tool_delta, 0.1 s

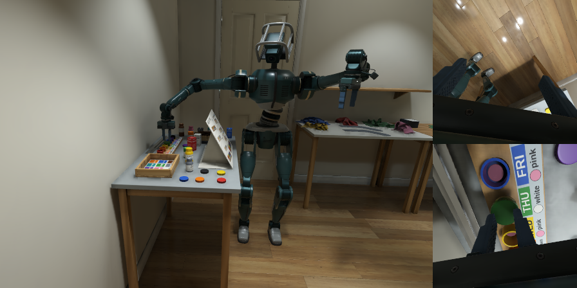R -327 449 1560, 0 100 -1, 100 0 -5, 26. L 605 139 1104, 1 100 0, -76 0 -65, 110. Base. Camera 1299, 1 29 96, 100 -2 0

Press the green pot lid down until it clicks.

R501500500500500500500 L500500500 B500500500
